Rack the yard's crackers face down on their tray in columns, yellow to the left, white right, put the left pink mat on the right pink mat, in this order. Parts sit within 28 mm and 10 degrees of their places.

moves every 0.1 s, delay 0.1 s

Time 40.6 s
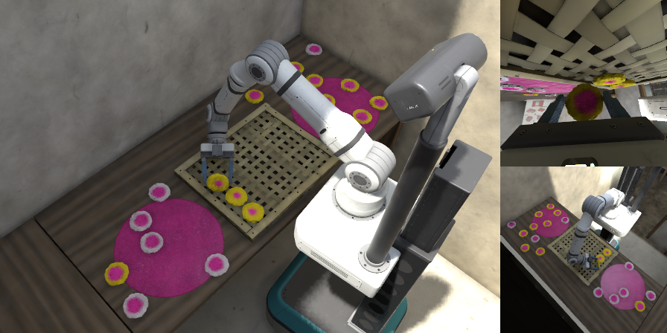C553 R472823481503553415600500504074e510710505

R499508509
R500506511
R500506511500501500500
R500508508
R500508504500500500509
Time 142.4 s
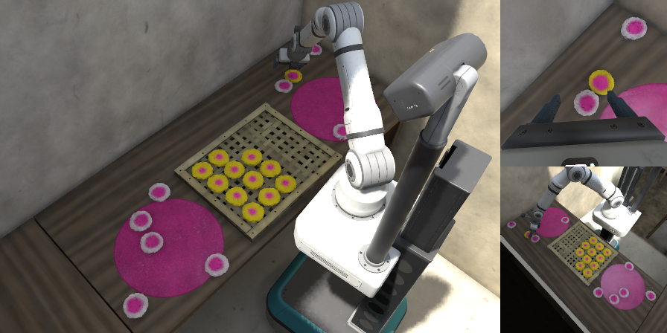C553 R532815619483587546598513512090e560695530

R519508521519499496500
R518511520518499495500
R513512514513499496500
R507510508507500497500
R503505503504500498500
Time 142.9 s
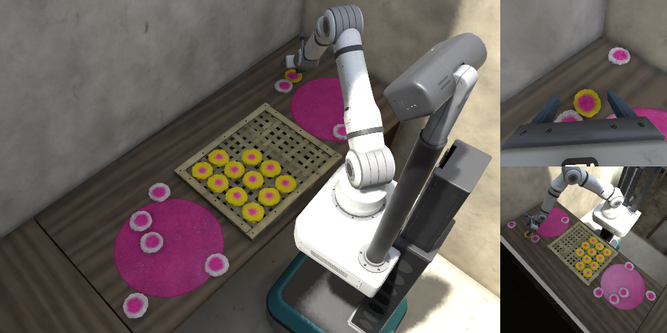C553 R541820629487571569599501517090e562701535

hold
R500500500
hold
hold
R500507502
R500516504
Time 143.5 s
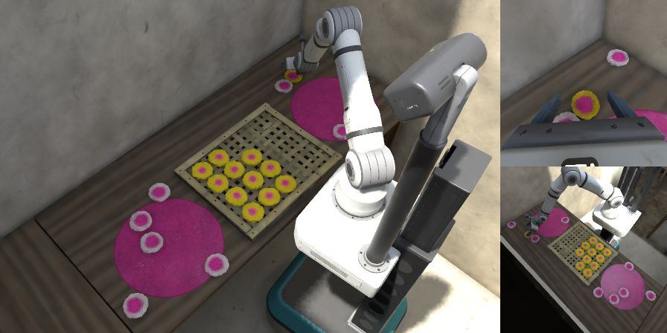C553 R541821629488569571599500516090e562702536

R500523504501500501500
R500525503502500501497
R501523502
R501519501
R500513500500500500497
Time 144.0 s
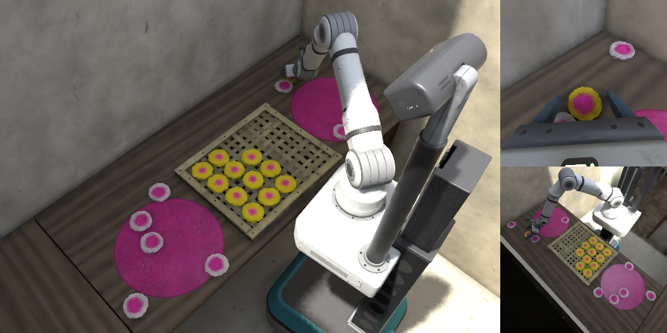C553 R541832631488568572599500516087e561711541

R500509499
hold
hold
R500499500500500500497
R500500500
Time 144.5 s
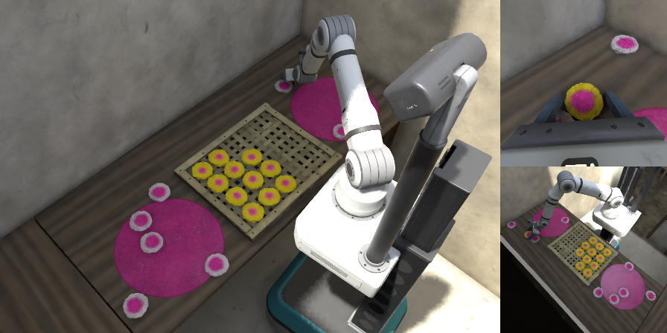C553 R541836631488568572599500516084e560714543

R500500500500500500497
hold
R500499500500500500497
hold
R500500500500500500497
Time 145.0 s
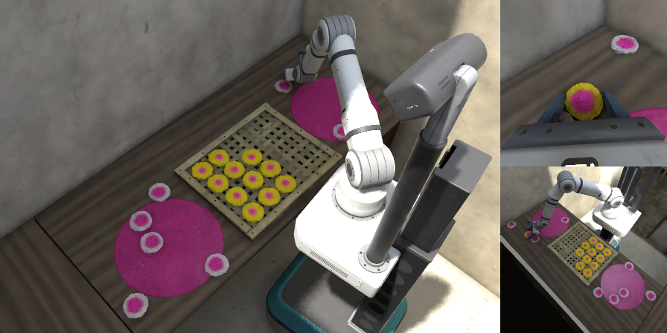C553 R541836631488568572599500516075e560714543

hold
R500500500500500500497
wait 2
R500496500499501500500
R500489498498501501500
R497476493495501502500
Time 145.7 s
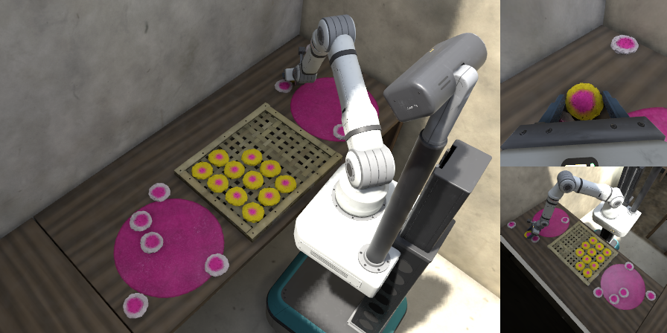C553 R541835631488568572599500516072e560714543

R493465486491502503500
R486463474486501504500
R480468463483501505500
R477477457481500504500
R476483454480499503500
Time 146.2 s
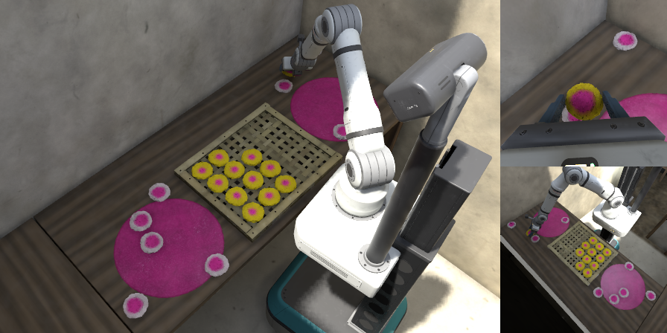C553 R536820621485580558599509513072e560698532

R475488454479499503500
R475491454479499503500
R475494454480499502500
R476496455480499501500
R476498456479498500500
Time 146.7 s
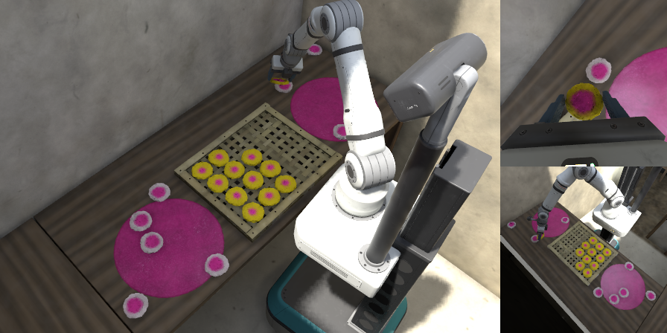C553 R523813597481595526598517509072e557688522

R476498457479497500500
R477499457479497499500
R477499458480497499500
R478501459480497498500
R478501460480497498500
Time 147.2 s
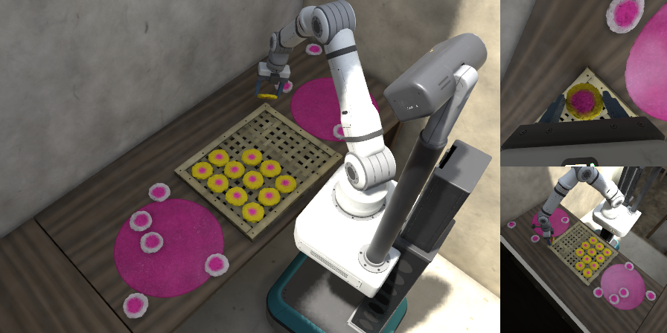C553 R511812574482598490598519506072e551688520

R479502460480496497500
R479502461480496496500
R479504462480496495500
R480504464481495495500
R481505464481494495500
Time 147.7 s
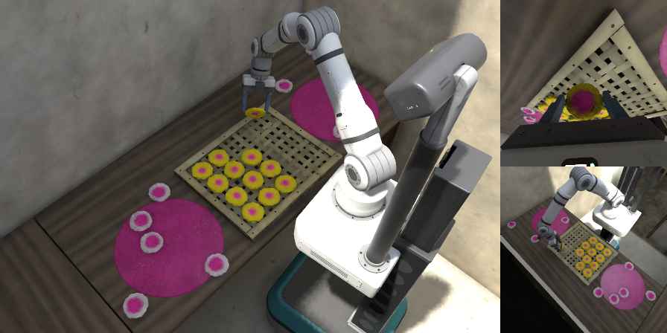C553 R501813554490590458599515507072e541695522

R481505465482494495500
R481507466482494494500
R482509467482494493500
R484512470482494493500
R486513474484494493500
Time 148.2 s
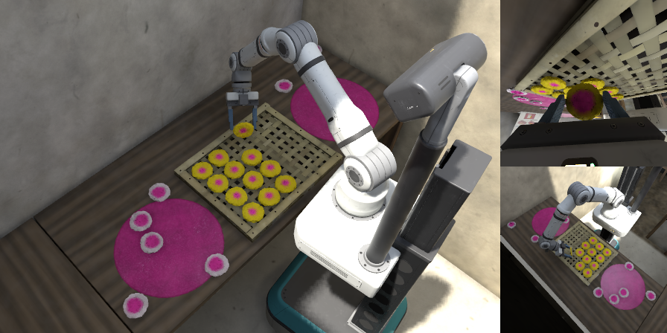C553 R491816534507569428599506515072e528709524

R490512482488496494500
R494508489493498496500
R498504495496499499500
hold
hold
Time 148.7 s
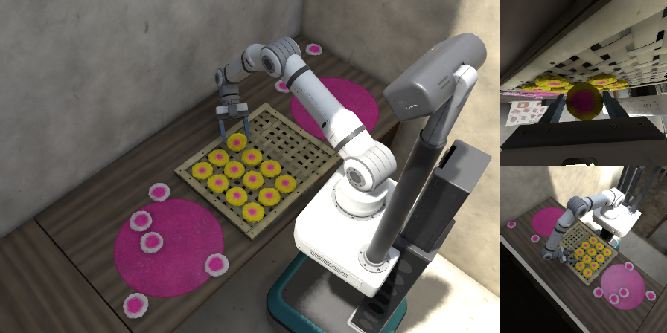C553 R486822525518553417598500521072e520723525

hold
R499506500
R498512501
R498512504
R498508508
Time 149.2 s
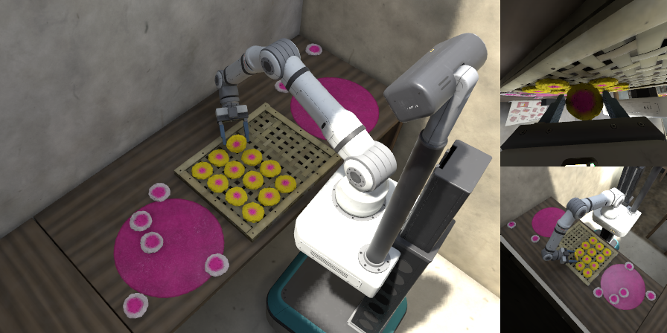C553 R486824525518553417598500521072e519725526

R498506510
R498507511
R499508508
R500507504501500500509
R500505502
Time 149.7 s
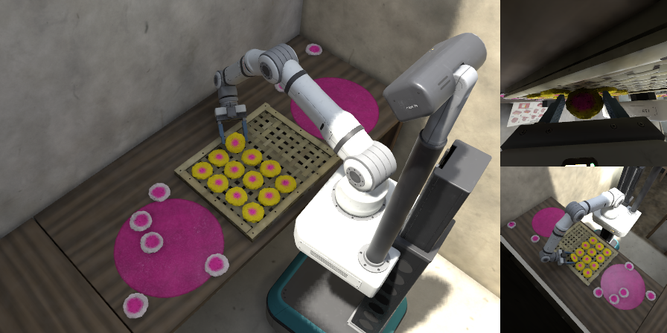C553 R484828529518553417598500521072e519732528

hold
R500500500
R500498500
R500495499501502501500
R500490496502504503500
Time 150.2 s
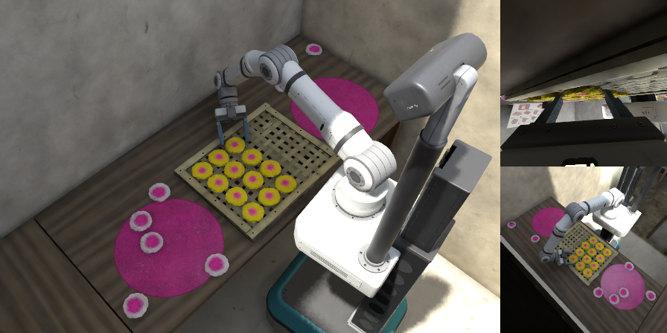C553 R484829530518553417598500521081e519732528

R500482485505506507500
R498476473509508510500
R496478459511508511500
R495484451512507510509
R494489447513505509500
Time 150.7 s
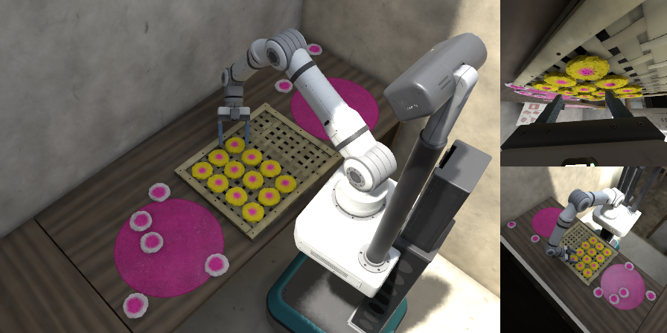C553 R484822522503562422599510511081e523710521

R494492446515503508500
R495495446516500507500
R495497447517498507500
R496498450517496507500
R496498453518494507500
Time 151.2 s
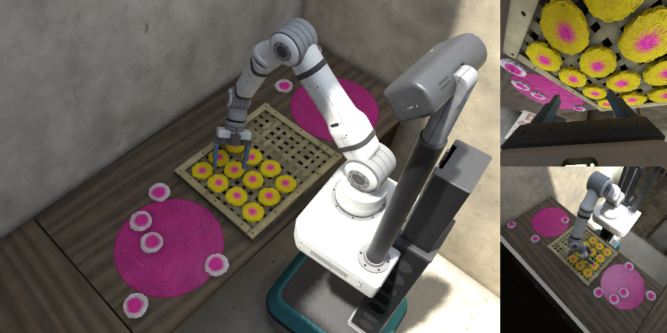C553 R481817494488580441597523511090e526687497

R496499456517493506500
R495500457517492506500
R496500459516491506500
R496500461516490506500
R496501463515489506500
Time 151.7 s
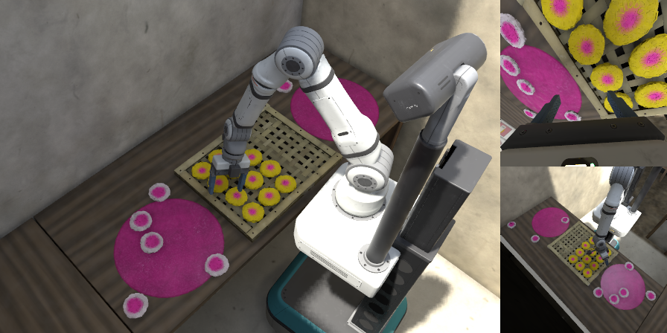C553 R479817470483593467591528531090e527676473

R496501463515489506500
R496502463515489506500
R496502463515488506500
R496502464514488506500
R496502465514489507500
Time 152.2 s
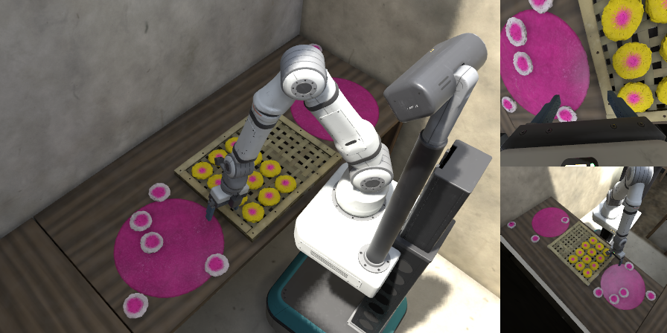C553 R477818448475597493577524559090e528674454

R496503465515489507500
R496504464515489506500
R496505465515489506500
R496506466515490507500
R496508466515490507500
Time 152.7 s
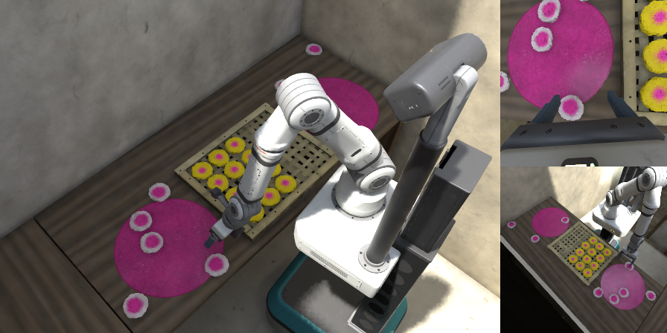C553 R476820429463592512560514579090e527677434

R496509468515491506500
R498507477511494505500
R499504486506497503500
R499501494503498502500
R499501498
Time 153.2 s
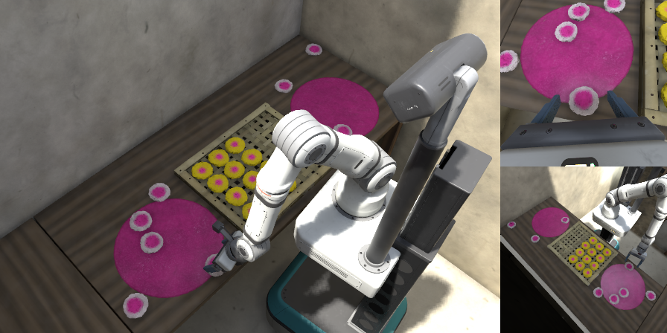C553 R475823415452583527549501587090e527685416

R500500500500500500500
hold
hold
hold
R499505501502500503500
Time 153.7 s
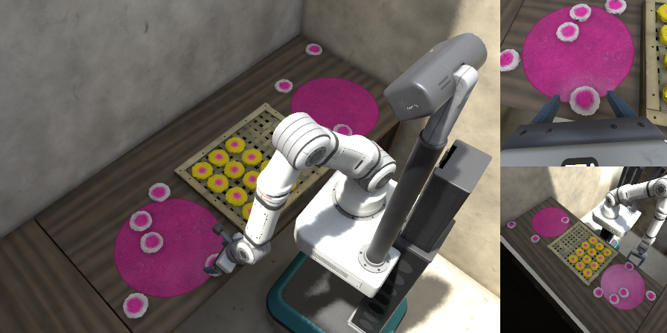C553 R474824415451583527548500588090e527685416

R498512502505501506500
R498517502506501510500
R498518501506500512497
R500518501505499511500
R500516500503499508500
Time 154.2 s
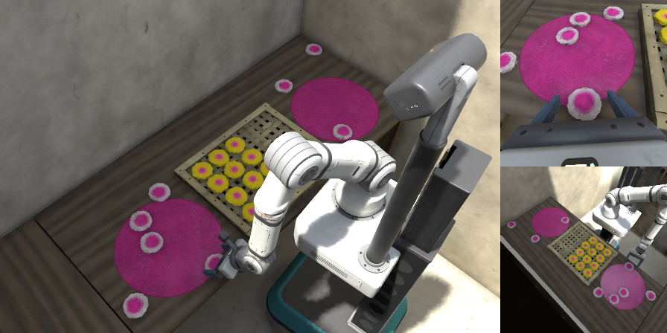C553 R474830416441574533549500587090e522694407

R500512500501500504497
R500508500501500500500
hold
hold
hold
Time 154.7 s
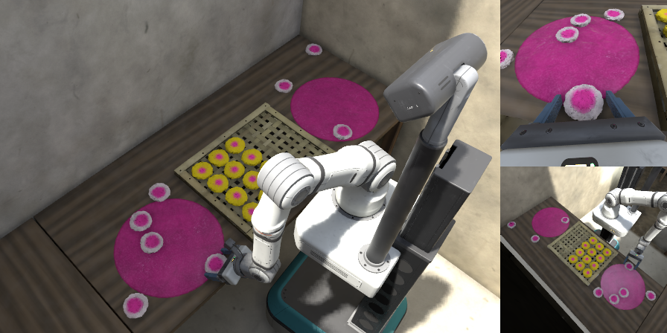C553 R474836416436568535548500588084e519702402

R500500500500500500497
R500500500
R500500500500500500497
hold
R500499500500500500497
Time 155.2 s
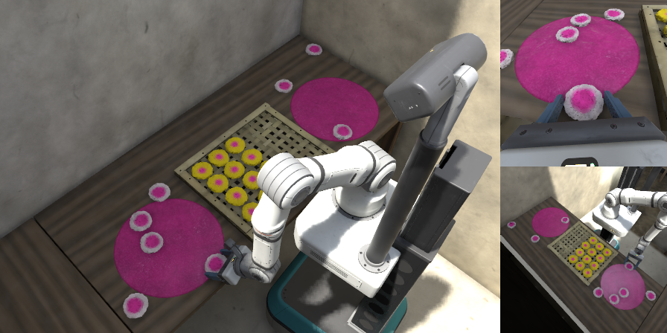C553 R474836416436568535548500588078e519702402

hold
R500500500500500500497
hold
R500498500499500500500
R500493501498500500500
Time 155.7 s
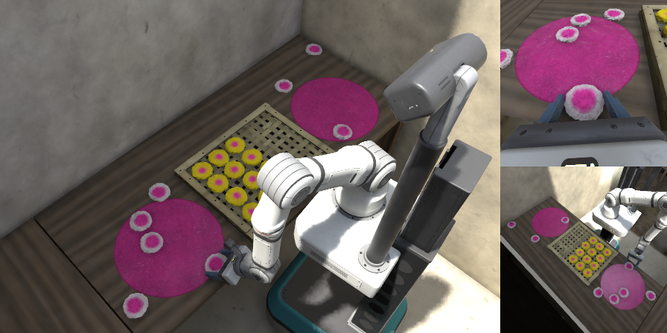C553 R474836416436568535548500588075e519702402

R501484505495500498500
R502473511491502496500
R503467522488504494500
R505469534486506492500
R507475543485507490500
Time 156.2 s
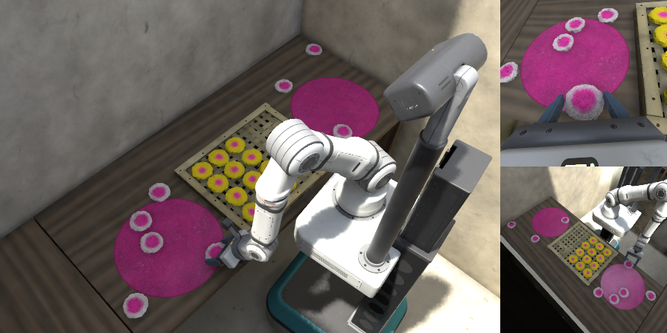C553 R474824422442577527552509585075e523689414

R510480547486509490500
R513485548487510490500
R516489548487510490500
R518492547487510490500
R521493546487510490500
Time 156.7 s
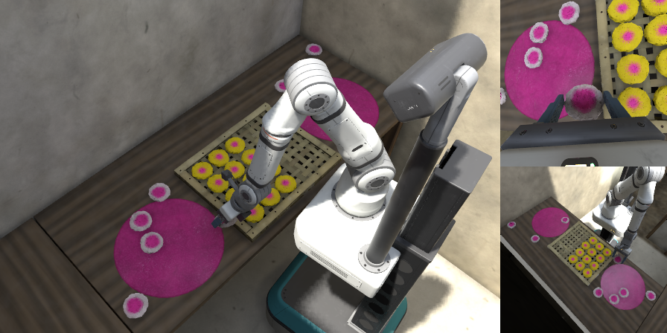C553 R480815447462592513568518571075e531673443

R523495544487510490500
R526496543487511490500
R528498540486511490500
R529499537486510490500
R530500535487510491500
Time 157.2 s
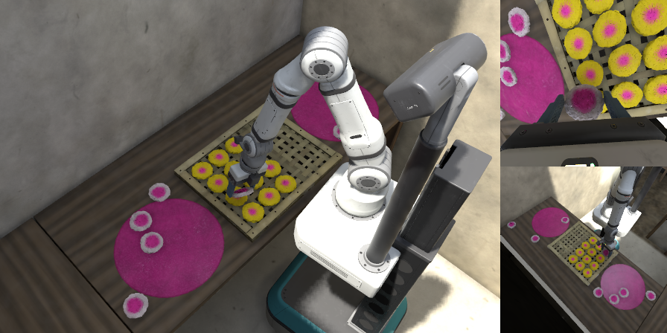C553 R492812468478598496582520554075e540668464

R532501533487510491500
R533501529486510491500
R533501526485509491500
R533502523485509491500
R533503521485509491500
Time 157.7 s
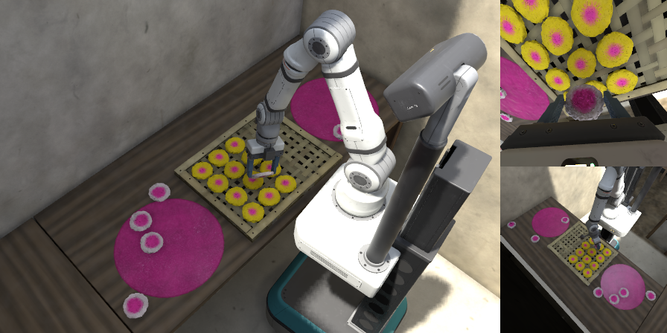C553 R510812486493595470594517531075e544669481

R533503518485508492500
R533504516484507493500
R532505513483507493500
R531506511483507493500
R529507508483506493500
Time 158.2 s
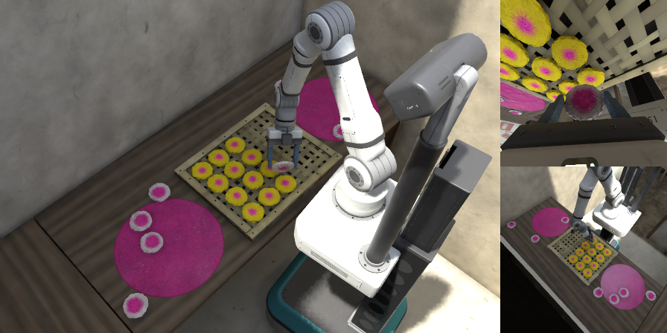C553 R526814494498584446598511514075e547676501

R528508506483505494500
R525510505482503495500
R523512503482502495500
R518512502484501495500
R511509501489500497500
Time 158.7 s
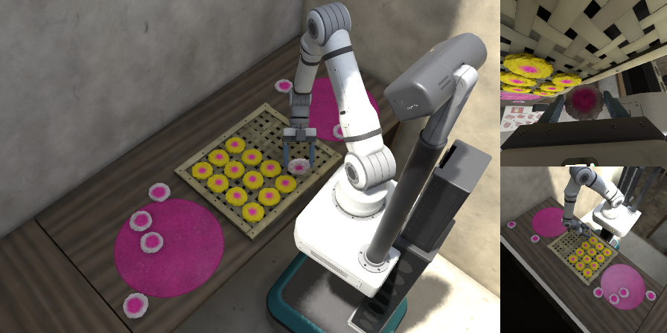C553 R541820498501560420600502503075e550691522

R506506500494500499500
R502503499497500499500
hold
R500500500500499500500
hold
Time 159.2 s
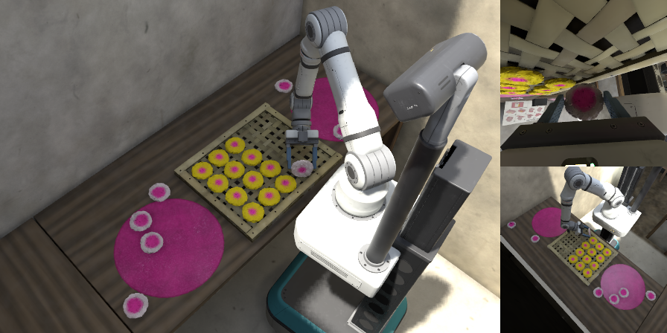C553 R543822498503553415600500503075e550699529

hold
hold
R500505501
R500511502
R500511506
R500508509
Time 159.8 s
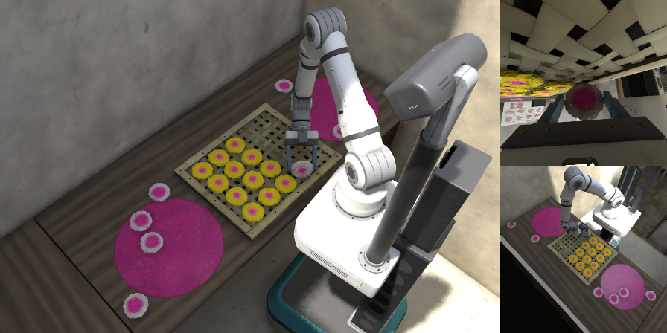C553 R543824498503553415600500504075e549701531

R500506511
R500507511
R500508508
R500508504501500500509
R500505501
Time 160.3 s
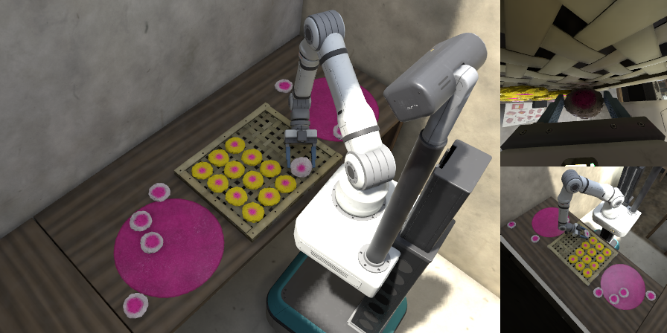C553 R543828503503552415600500504075e549705534

hold
hold
R500499500
R499496500502500501500
R498492500504498501500
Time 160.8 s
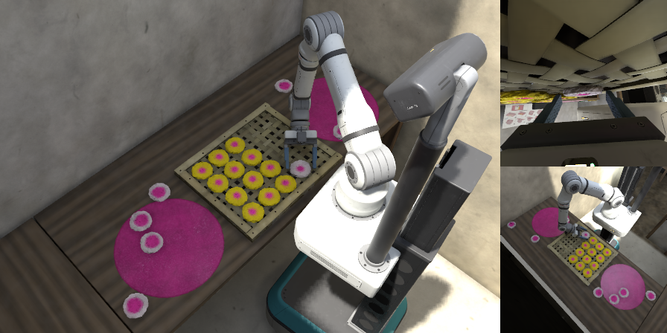C553 R543829503503553415600500504084e549706534

R494487498508494502500
R488483497511490503500
R482484496513488503500
R480488496513487504506
R477491496512486505500
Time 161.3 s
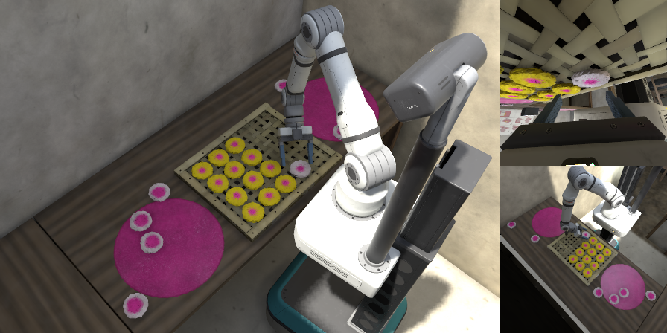C553 R538823503511566426599503517084e545694523

R475492496511486505500
R474493495511486505500
R473495495511486506500
R472496495511486507500
R471496495511487507500
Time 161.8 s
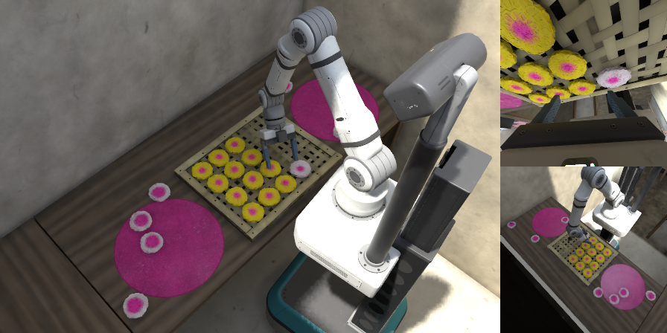C553 R525819500521582446590506543090e537684505

R470496495511487507500
R468497495510487508500
R466497494510487509500
R465497494510487509500
R463498494510487510500
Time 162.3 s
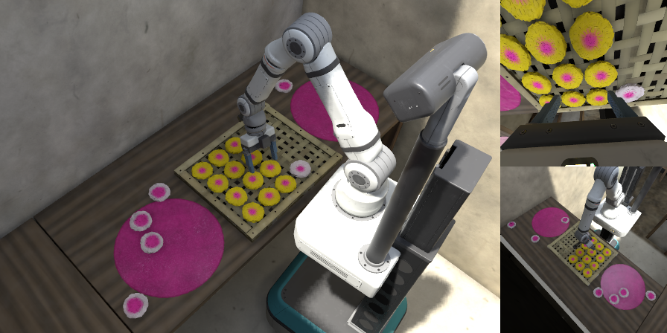C553 R508817497519593468576507565090e532679491

R462499494510488511500
R460499493509488511500
R459499493509488511500
R457500493509489512500
R455500492509489513500
